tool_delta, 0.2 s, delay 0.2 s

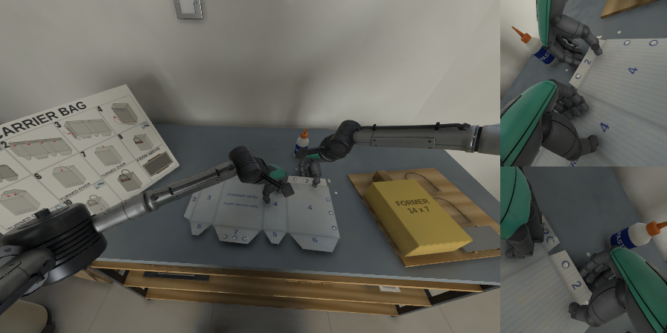R 199 472 420, 12 98 -17, -30 20 93, 41, tips 15 19 124, 21 77 126, 4 74 125, -13 75 122, -28 77 109. L 72 479 360, 2 100 -2, -66 0 -75, 39, tips 15 -20 124, 21 -74 125, 4 -74 125, -13 -75 121, -28 -77 109. Base. Head 0 34. Camera 494, 0 70 71, 100 0 0

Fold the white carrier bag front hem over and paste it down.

R503489495502500500499t500500500i500498500m500500500r500500500l500500500 L500501506499500500504t499503500i500500500m500498502r500500500l500501500 B500500500
